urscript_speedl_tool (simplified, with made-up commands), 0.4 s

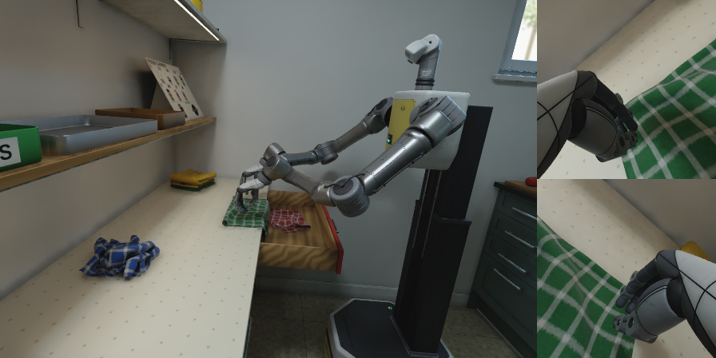R -63 453 1409, -3 100 0, -100 -3 -4, 10, tips 16 37 134, 25 64 135, 7 64 135, -11 64 131. L -64 452 1171, -5 100 1, 99 5 -10, 0, tips 18 -45 132, 24 -59 134, 6 -61 134, -11 -64 131. Base. Camera 1313, 2 26 97, 100 -7 0

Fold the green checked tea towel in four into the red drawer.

right: speedl(in_tool([0.004, 0.058, 0.072, -0.01, -0.01, 0.09]), a=5)
right: rq_move(229)
right: set_thumb([0.000, 0.000, 0.000])
right: set_index([0.000, 0.000, 0.000])
right: set_middle([0.000, 0.000, 0.000])
right: set_ring([0.000, 0.000, 0.000])
left: speedl(in_tool([-0.004, -0.055, 0.074, -0.05, -0.02, -0.03]), a=5)
left: rq_move(231)
left: set_thumb([0.000, 0.000, 0.000])
left: set_index([0.000, 0.000, 0.000])
left: set_middle([0.000, 0.000, 0.000])
left: set_ring([0.000, 0.000, 0.000])
set_base([0.000, 0.000, 0.000])
